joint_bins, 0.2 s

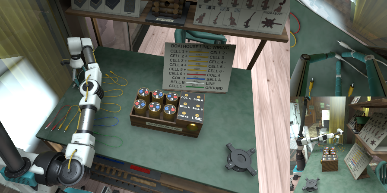R joints 115 -3 -96 27 -68 104 -146, 700 83 21, -23 9 -97, 97 -2 -23, 21, tips 0 -18 199, 15 8 199, -15 8 199. Torso joints 163. Base. Camera -79 -557 992, 60 14 -78, 19 -98 -3

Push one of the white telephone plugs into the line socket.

128 128 128 128 128 128 128 32 128 128 128 128 128 128 128 128 128 128 128 128 128
